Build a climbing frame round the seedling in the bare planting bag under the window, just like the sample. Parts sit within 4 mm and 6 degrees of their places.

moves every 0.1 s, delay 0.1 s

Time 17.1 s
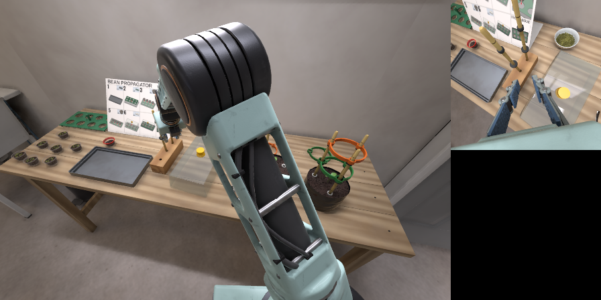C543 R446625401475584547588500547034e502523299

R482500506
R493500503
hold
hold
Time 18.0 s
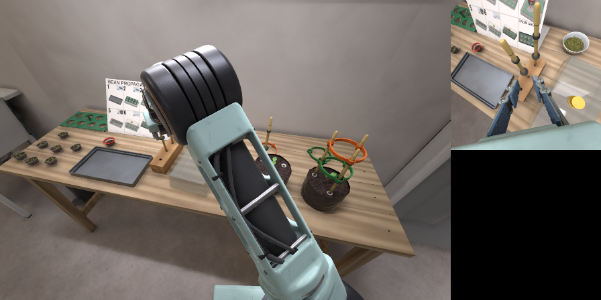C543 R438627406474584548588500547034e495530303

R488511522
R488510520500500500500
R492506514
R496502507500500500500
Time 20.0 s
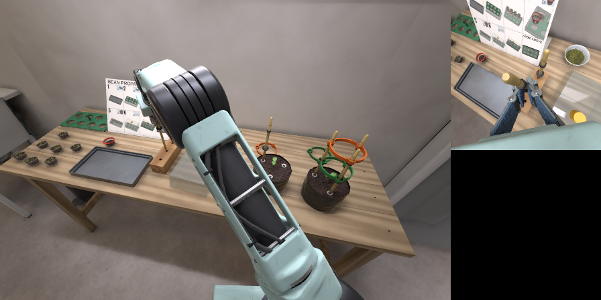C543 R432615416475584547588500547008e492537309

R500479501
R500491501
hold
hold
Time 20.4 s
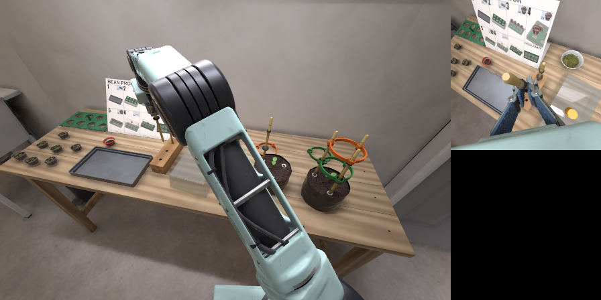C543 R432605416475585547588500547008e494535308

R500500500
R501499499
R507495497
R515490494
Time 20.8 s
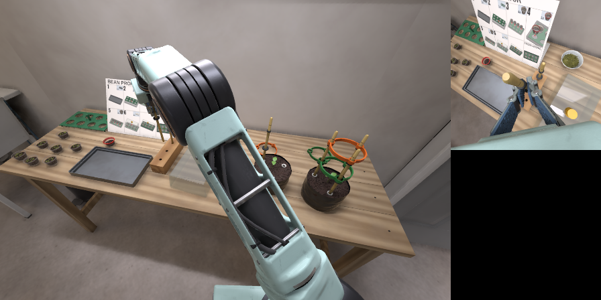C543 R432605416475584547588500547008e494535308

R528482489
R539479484
R546479481e527470476
R548482481e528473475
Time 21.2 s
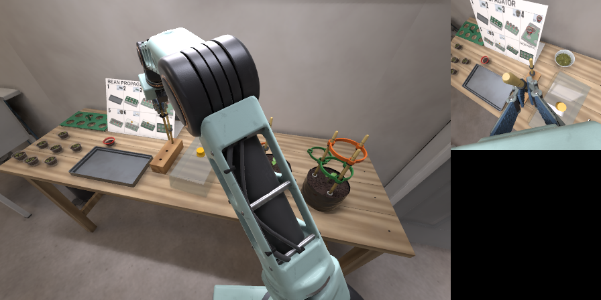C543 R443598412474584548588500547008e502525301

R548487481e529476477
R550490480e530479477
R551493479e530481476
R549497479e527485477
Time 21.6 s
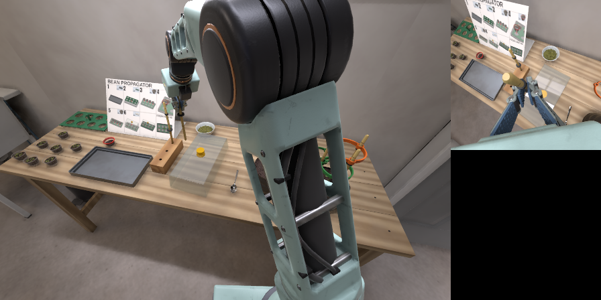C543 R464592403474584548588500547008e515514290

R550500480
R550502480
R550503480
R550504480
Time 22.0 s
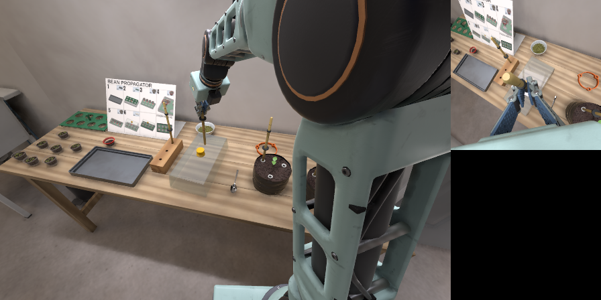C543 R486591394474584548588500547008e527507279

R549505480
R550505480
R551505480498500500500
R550505480
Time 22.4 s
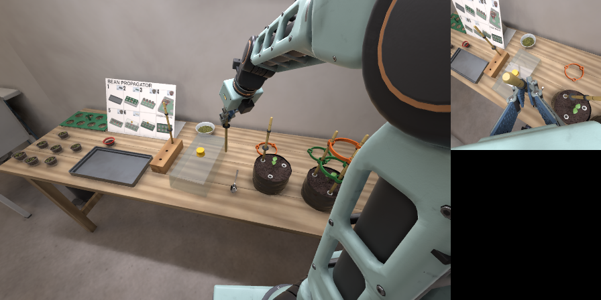C543 R508593385475584548588500547008e535505269

R549505480499500499500
R550506479
R551508479
R548510481
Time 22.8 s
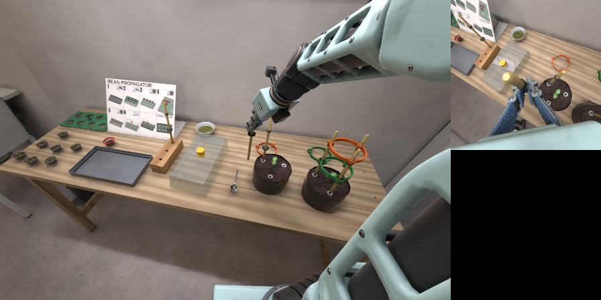C543 R530595376475585547588500547008e541504262

R541516484
R531520488
R518519493
R508515497
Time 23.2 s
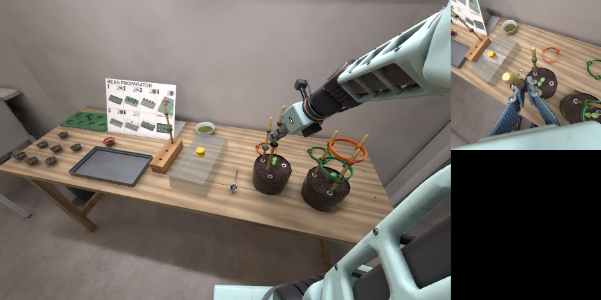C543 R547602369474585547588500547008e542504261

R502508499
hold
R500500500
hold
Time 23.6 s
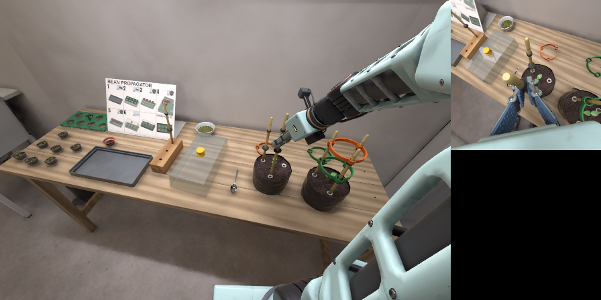C543 R549606368475585547588500547008e542504263

hold
R500505499
R500511499
R501516500501500500500
R500520500
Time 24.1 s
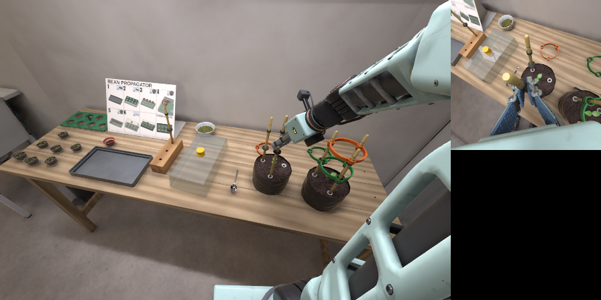C543 R549608368475585547588500547008e542504264

R500525500
R500528500
R500525500
R500518500
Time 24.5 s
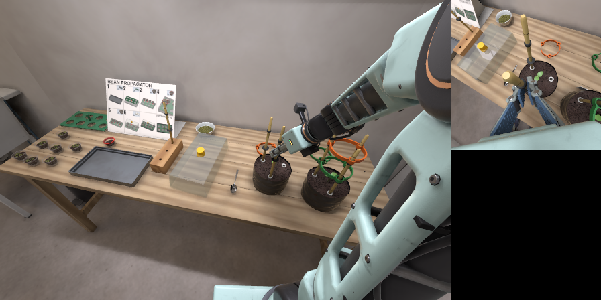C543 R549618368475585547588500547008e540505271

R500511500
hold
R500501500
hold
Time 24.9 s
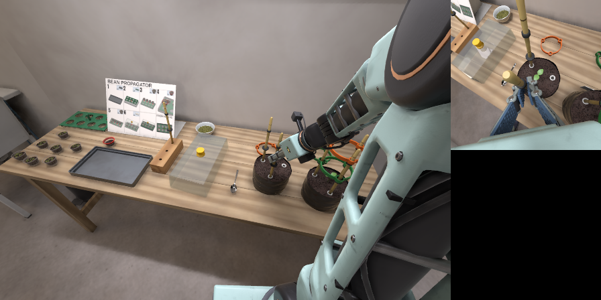C543 R549624368475585547588500547008e540506275

hold
hold
R500500500500500500526
hold
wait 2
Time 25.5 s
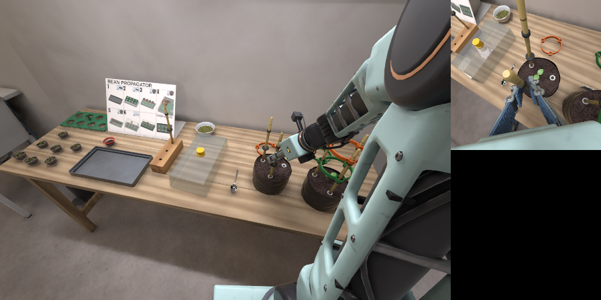C543 R549624368475585547588499547022e540506275

hold
hold
hold
hold
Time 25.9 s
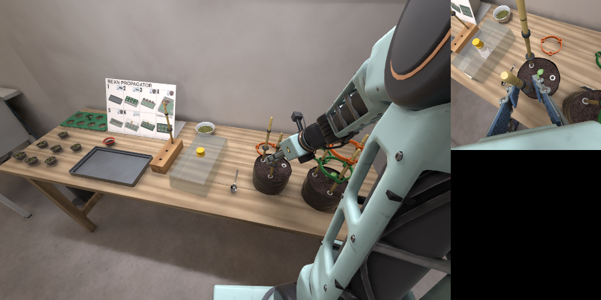C543 R549624368475585547588499547034e540506275

hold
hold
R503499492
R505497483
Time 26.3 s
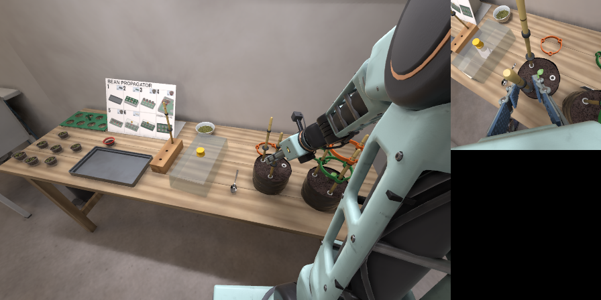C543 R549624368475585547588499547034e540506275

R498495475
R486494473500500501500
R468496480
R455498492
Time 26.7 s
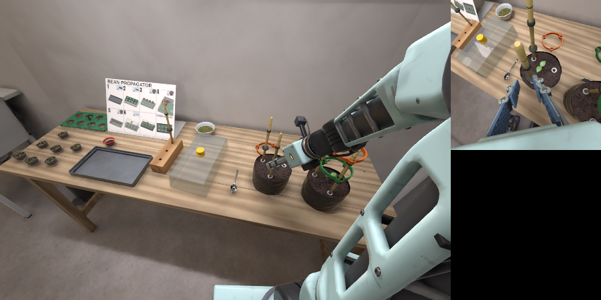C543 R548622359475584548588500547034e542504264

R447500503
R447500509
R449501516
R450501521
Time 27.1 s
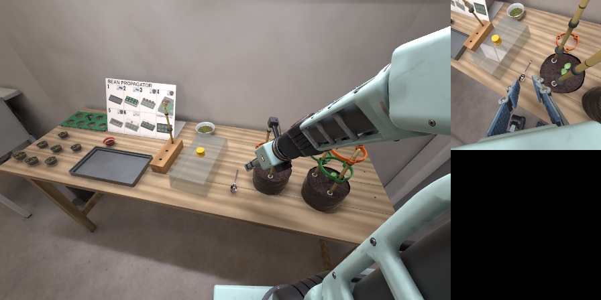C543 R527621359475584547588500547034e541504260

R451501526
R454500528
R456501531
R456501533e473508530
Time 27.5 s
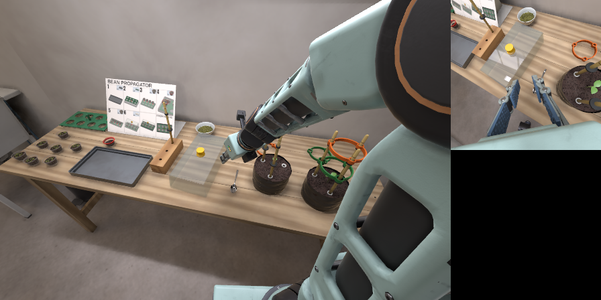C543 R506622369475585547588500547034e535505271

R458501535
R459501535
R460502536
R459502536
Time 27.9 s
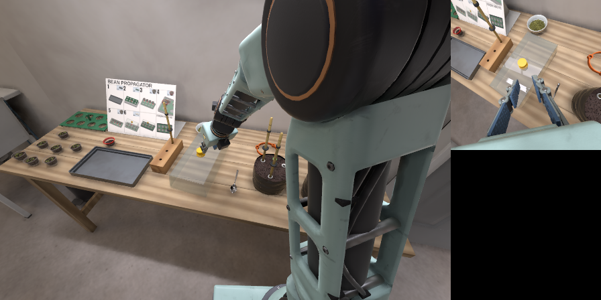C543 R487623384475585547588500547034e522510284

R458502535
R458502535
R458502535
R459502534502500501500e468526520
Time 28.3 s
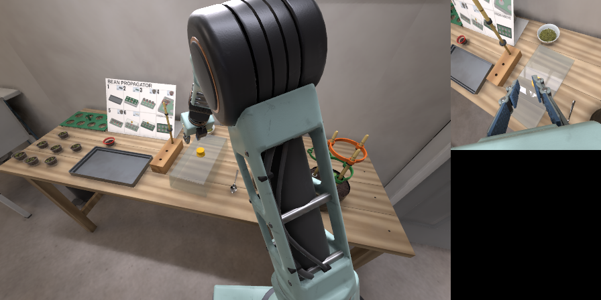C543 R469624399475585547588500547034e508518295

R458502533
R459502532
R467501526
R477500519
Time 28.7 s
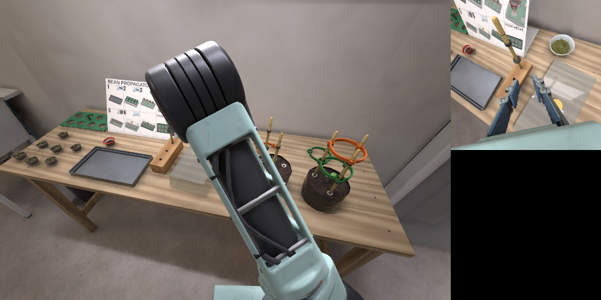C543 R451626413474584547588500547034e495530304

R488500510
R496500504
hold
hold
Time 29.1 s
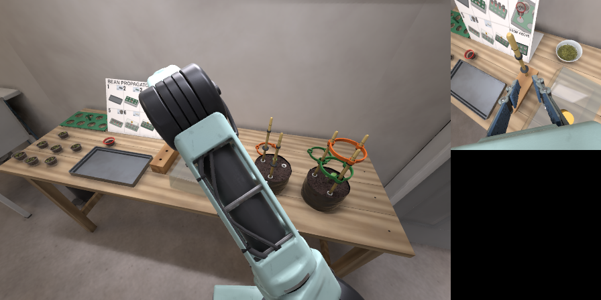C543 R444626418474584548588500547034e491536307

R500500500501500500500
hold
hold
hold
